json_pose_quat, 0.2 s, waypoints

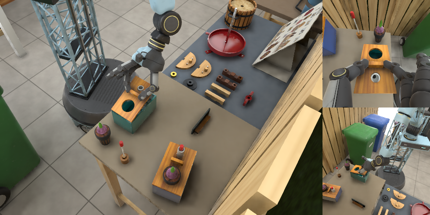R 506 -482 147, -22 -61 -76, -95 31 3, 37, tips 0 -32 175, 30 112 167, 0 28 177, -30 112 167. Camera 775 -1031 901, -17 55 -82, 95 32 2
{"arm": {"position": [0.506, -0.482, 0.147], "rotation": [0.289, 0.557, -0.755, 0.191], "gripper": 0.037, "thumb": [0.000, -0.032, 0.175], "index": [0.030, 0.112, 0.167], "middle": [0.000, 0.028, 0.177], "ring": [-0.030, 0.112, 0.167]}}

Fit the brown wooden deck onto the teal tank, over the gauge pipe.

{"arm": {"position": [0.507, -0.481, 0.149], "rotation": [0.314, 0.549, -0.746, 0.210], "gripper": 0.023, "thumb": [0.000, -0.009, 0.167], "index": [0.030, 0.104, 0.172], "middle": [0.000, -0.005, 0.163], "ring": [-0.030, 0.104, 0.172]}}
